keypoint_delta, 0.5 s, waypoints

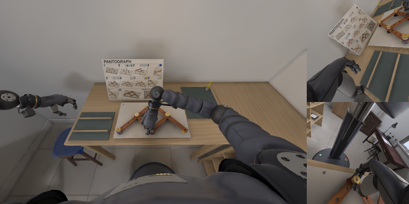R -7 571 238, 0 100 0, -38 0 -92, 18, tips 14 31 123, 24 65 125, 6 64 124, -10 40 63, -21 39 57. L -475 489 311, 0 100 0, -56 0 -83, 41, tips 15 -19 124, 24 -75 125, 6 -75 125, -10 -40 65, -21 -39 59. Base. Head -9 53. Camera 640, 0 80 60, 100 0 0

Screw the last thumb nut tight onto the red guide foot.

R502500499506501466492501531t506530487i497482494m499487495r500501494l500501496 L500500500497500496502500503t500500500i500500500m500500500r500500500l500499499 B500500500
